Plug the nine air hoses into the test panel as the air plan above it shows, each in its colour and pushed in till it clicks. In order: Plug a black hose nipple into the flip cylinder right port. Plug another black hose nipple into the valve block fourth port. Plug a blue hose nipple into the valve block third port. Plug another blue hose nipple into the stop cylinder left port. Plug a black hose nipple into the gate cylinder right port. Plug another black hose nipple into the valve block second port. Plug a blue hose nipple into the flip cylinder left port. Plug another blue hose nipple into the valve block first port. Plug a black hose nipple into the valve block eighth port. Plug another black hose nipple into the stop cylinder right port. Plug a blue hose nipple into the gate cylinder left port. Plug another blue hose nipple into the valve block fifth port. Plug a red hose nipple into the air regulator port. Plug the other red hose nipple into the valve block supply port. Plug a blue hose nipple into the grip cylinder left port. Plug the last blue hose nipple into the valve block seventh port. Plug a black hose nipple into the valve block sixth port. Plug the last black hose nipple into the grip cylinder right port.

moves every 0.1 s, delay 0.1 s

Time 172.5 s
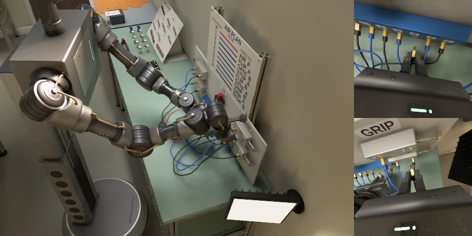C545 R557746455538592513532500405012e463721437 L542784501534590525533514406012e465722536

L500501500500501500500
L499500500
hold
hold
hold
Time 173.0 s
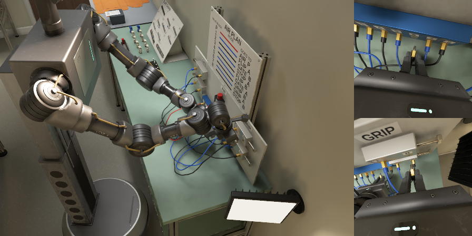C545 R558746455538591513532500405012e464720437 L543785501534590525532514406012e465722536

hold
R503500501 L502500502
R507500502 L504499505
R511499503500499499500 L507499507
R512500504 L509499507
R511499504 L509499506
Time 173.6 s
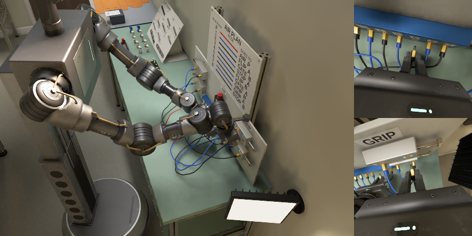C545 R560746456538591513532500405012e466719437 L544785502534591525532514406012e466721536

R509499503 L509499504
R508499503 L508500503500500499500
R508499503 L508500503
R508499503500500499500 L508500504
R509500503 L509500504500499499500
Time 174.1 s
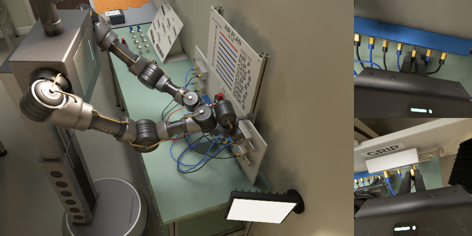C545 R564746457538591513532500405012e469714438 L548784504535590525532514406012e468719535

R508500503
L506500503
L506500503
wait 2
R508500503501500498500 L508500504
R510500504 L511500505500500498500
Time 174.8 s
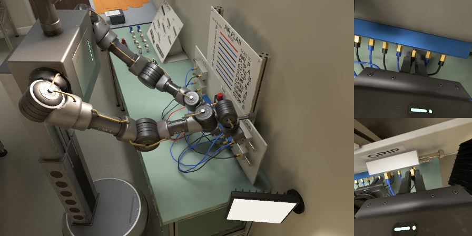C545 R565746457538591513532500405012e470713438 L549784505534591525532514406012e469717534

R511500504 L512500506
R512500504 L513501506
hold
R512500504
hold
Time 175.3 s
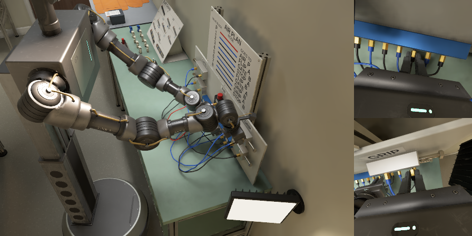C545 R566746457538592513532500405012e471712438 L549784505534591525532514406012e470716534

L508501505
hold
hold
R504500502500500499500 L504500502
R501500500500500500500 L500500500500499500500
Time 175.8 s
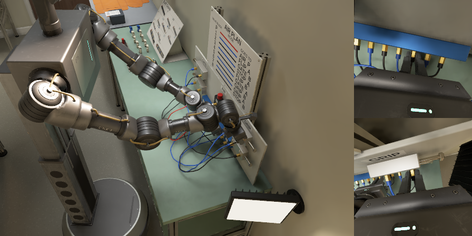C545 R567746458538591513532500405012e471712438 L550784505535590525532514406012e470716534

R500500500
L499500500500500500510
L500500501500500500508
L500500501500500500500
hold
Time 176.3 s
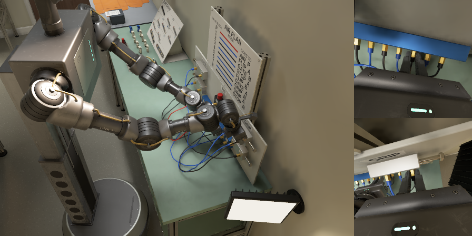C545 R567746458538592513532500405012e471713438 L550784505534590525532514406020e469717535

L499501500
L498503500
L496506500
L497506500
L498503500
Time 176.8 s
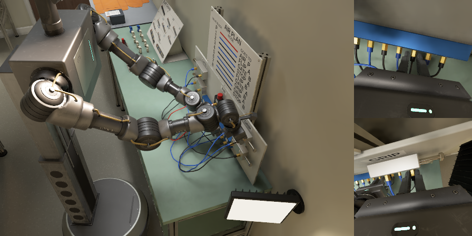C545 R567746458538591513532500405012e471713438 L549785505534591525532514406020e469718535

hold
hold
hold
L500500500500500500480
hold
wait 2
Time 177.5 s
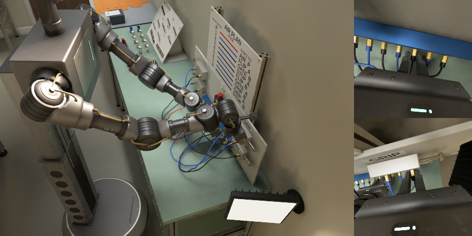C545 R567746458538591513532500405012e471713438 L549786505534591525532514406013e468718535

hold
hold
L501499500
L502499501
L503499502500500499500
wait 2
L505499503
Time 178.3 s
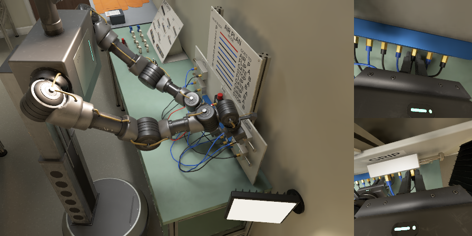C545 R567746458538591513532500405012e471713438 L549786505534591525532514406012e468718535

L506499503
L507499504
L507499504501500498500
hold
hold
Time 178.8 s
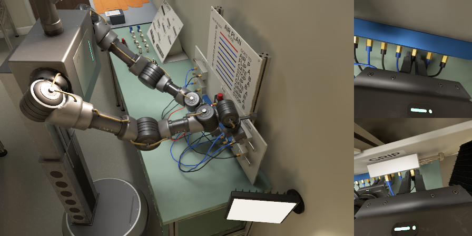C545 R567746458539591513532500405012e471713438 L549786505534590525532514406012e469717534

hold
R498500499 L502499501500500499500
R497500499 L498499499500500500500
L497499499
R497500499 L497499499
L497499499
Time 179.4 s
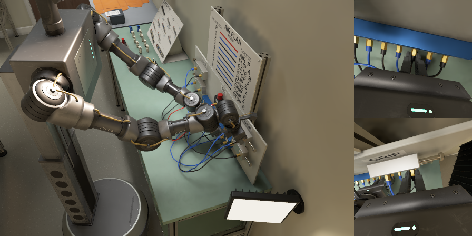C545 R567746458539591513532500405012e470713438 L549786505534590525532514406012e468718535

hold
hold
R498500500500500500510 L498499499500500500510
R499499500 L499499500
R497494499 L497494499
R492488497 L493487498500499500500
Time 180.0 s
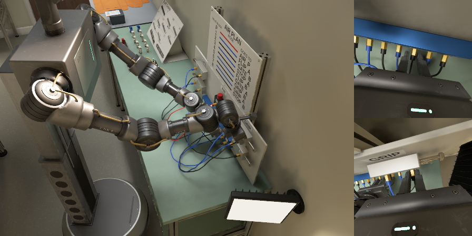C545 R566746458539591513532500405019e470713438 L549786505535590525532514406022e468718535

R483482493500501500500 L483477496499498500500
R472482488500502500500 L471469494498497499500
R457490480499506499500 L455465492496496498500
R445500473498509498500 L442464491494494497500
R437508468497512495500 L435465495493494497500
